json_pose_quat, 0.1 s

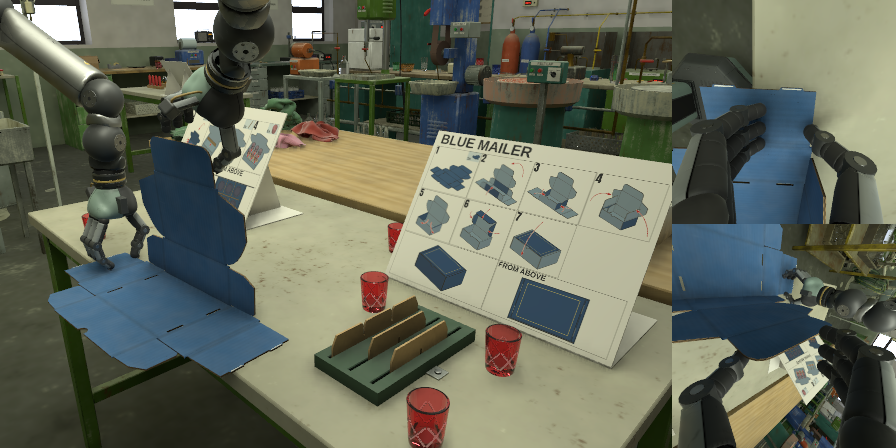R 524 -61 1062, 6 71 -70, -25 69 68, 80, tips 0 -50 145, 23 48 147, 0 48 147, -23 48 147. L 473 210 799, -2 0 -100, 100 3 -2, 43, tips 0 32 144, 23 -29 146, 0 -29 146, -23 -29 146. Base. Camera 99 -822 1220, 65 68 -33, 72 -69 -1
{"right": {"position": [0.524, -0.061, 1.062], "rotation": [0.076, -0.107, 0.917, 0.378], "gripper": 0.080, "thumb": [0.000, -0.050, 0.145], "index": [0.023, 0.048, 0.147], "middle": [0.000, 0.048, 0.147], "ring": [-0.023, 0.048, 0.147]}, "left": {"position": [0.473, 0.210, 0.799], "rotation": [0.007, -0.698, -0.716, 0.008], "gripper": 0.043, "thumb": [0.000, 0.032, 0.144], "index": [0.023, -0.029, 0.146], "middle": [0.000, -0.029, 0.146], "ring": [-0.023, -0.029, 0.146]}, "base": [0.000, 0.000, 0.000]}

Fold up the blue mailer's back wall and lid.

{"right": {"position": [0.545, -0.111, 1.059], "rotation": [0.124, -0.179, 0.904, 0.368], "ring": [-0.023, 0.047, 0.147]}, "left": {"position": [0.476, 0.210, 0.817], "rotation": [0.000, -0.696, -0.718, -0.001], "gripper": 0.041, "thumb": [0.000, 0.030, 0.144], "index": [0.023, -0.027, 0.146], "middle": [0.000, -0.028, 0.146], "ring": [-0.023, -0.027, 0.146]}}
